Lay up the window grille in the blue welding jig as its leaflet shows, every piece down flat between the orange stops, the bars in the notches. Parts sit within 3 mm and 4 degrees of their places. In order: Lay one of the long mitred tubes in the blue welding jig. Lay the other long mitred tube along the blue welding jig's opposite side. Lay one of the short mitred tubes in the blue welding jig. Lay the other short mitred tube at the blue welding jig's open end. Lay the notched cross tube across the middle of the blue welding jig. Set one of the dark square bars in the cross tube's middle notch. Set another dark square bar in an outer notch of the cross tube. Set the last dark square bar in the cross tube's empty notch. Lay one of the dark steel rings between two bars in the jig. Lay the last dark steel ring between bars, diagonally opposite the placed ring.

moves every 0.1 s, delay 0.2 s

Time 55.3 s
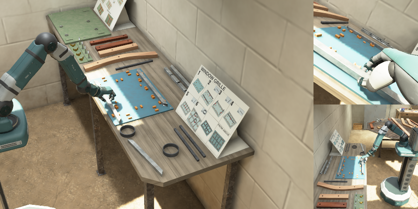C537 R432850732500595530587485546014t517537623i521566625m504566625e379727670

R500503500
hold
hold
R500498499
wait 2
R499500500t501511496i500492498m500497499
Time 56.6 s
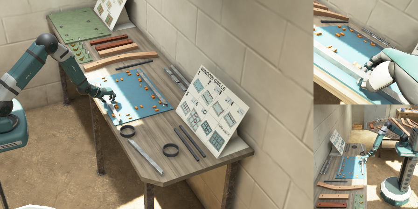C537 R432852732500595530587485546020t517533623i521569625m504568625e380729671

R505499488497500499500t499494501
R507499485497500499500t499494501
R506500486497500499500
R504500491
hold
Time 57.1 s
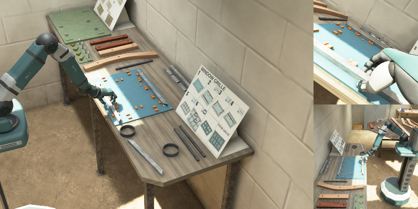C537 R434851728501596528587486547025t516528624i521569625m504568625e380727669

hold
R500500500
Rt499504500m500495500
hold
hold
Rt500504500m500501500
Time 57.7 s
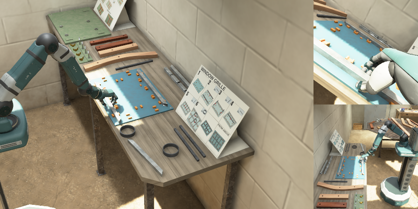C537 R435851725502597526587486547024t515528624i521568625m504567625e381727668

hold
Rt500503500
Rt500503500
Rt500503500
Rt500503500
Rt500499500m500499500
Rt500505498i500495499m501497499
Rt501510496i500492498m501495498
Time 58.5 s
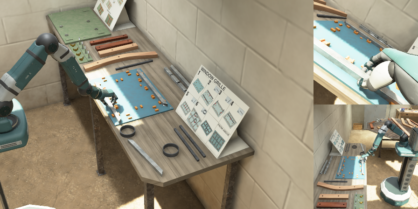C537 R435852725502597526587486547016t515536624i521567625m504566625e381727668

Rt502515495i500489497m501494498
hold
Rt501513496
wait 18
R498499504501500500500
R496499508502500501500
R496500510502500501500
R496500510502500501500
R496499510502500501500
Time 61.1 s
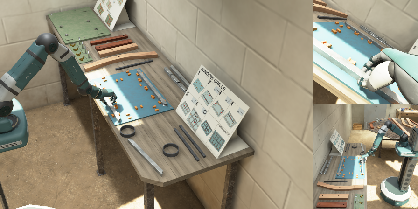C537 R434852728501596527587486546015t515536624i521567625m505566625e380727669

R496500509
R497500506501500501500
hold
hold
hold
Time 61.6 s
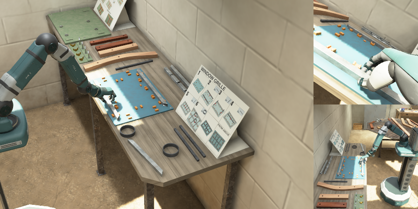C537 R432852732499596530588486546015t515536624i521566625m505566625e380728671

Rt501507498i500496499m500498499
Rt501500500i500499500m500499500
Rt500498500i500502500m500502500
R499501500t500496500i500504500m500504500
Rt500496500i500504500m500504500
R500500500m500503500
Rt500494500i499500500m500499500
Ri500497500m500499500
R500499500t500494500i500498500
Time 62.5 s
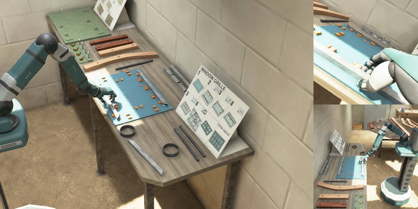C537 R432852732499595530588486546025t515531624i522571625m505570625e380728671

R500493500i500499500m500501500
R500485498
R503478493499500499500
R508475485497500498500
R515480472495500496500
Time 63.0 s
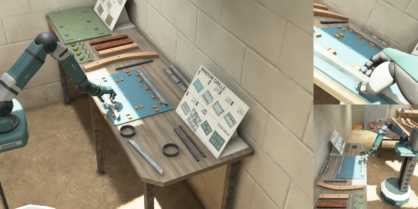C537 R432849732499596530588486546030t515525624i521569625m505570625e378726670

R520487460493500494500
R523493454492500493500
R524496452491500494500
R525497452491500494500
R526498452491500494500
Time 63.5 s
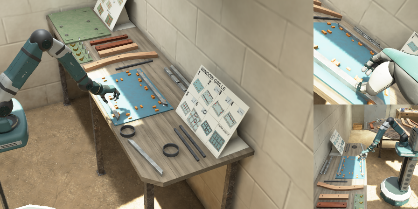C537 R440840715507598521586483548030t515524624i521569625m505570625e378718660

R526498451490500495500
R526498451490500495500
R525498451490500495500
R525498450490500496500
R525498451490501496500
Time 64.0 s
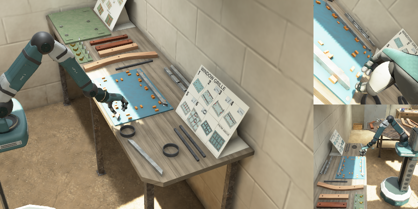C537 R454839690517598504585483550030t515524624i521569625m505570625e382716649

R526499451490500496500
R525499451489500497500
R525498451489500497500
R525498450490500497500
R526498450490500498500
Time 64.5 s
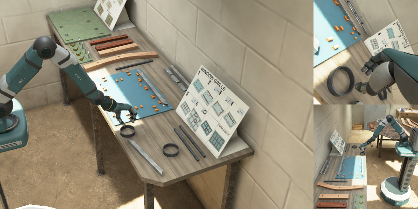C537 R467838665524596486584487553030t515524624i521569625m505570625e386716639

R526499451489499498500
R525499451489499498500
R523498453490499499500
R522498457491499499500
R517499466492499499500
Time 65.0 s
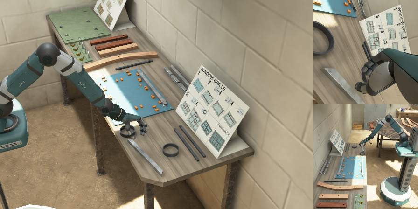C537 R481837639528591469582494556030t515524624i521569625m505570625e391719630

R512499476495499500500
R506499486497500500500
hold
hold
hold
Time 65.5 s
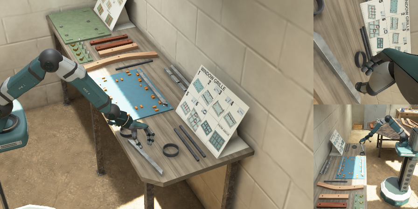C537 R489836624529586459582500558030t515524624i521569625m505570625e394722624

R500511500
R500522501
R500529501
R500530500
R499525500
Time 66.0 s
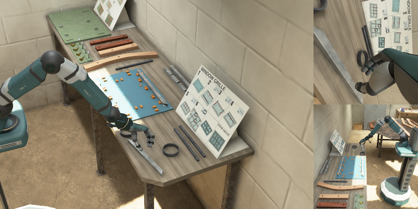C537 R489841623529586459582500558030t515524624i521569625m505570625e397725624

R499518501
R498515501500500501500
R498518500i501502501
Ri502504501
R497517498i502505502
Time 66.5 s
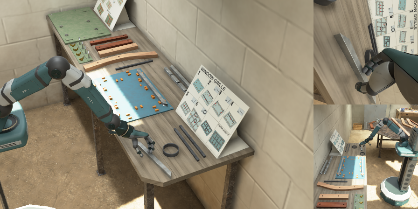C537 R489850624531586459582498558029t515524624i519567624m505570625e401731624

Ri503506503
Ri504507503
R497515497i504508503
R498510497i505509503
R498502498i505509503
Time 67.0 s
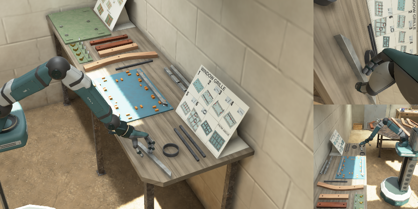C537 R490850624532586460582497558029t515524624i518566624m505570625e402732624

R499491498i505509503
R501480498i506508502
R511471495499500500500i502502500
R520471492498499499500i498496499
R522481491497499499500i496495498
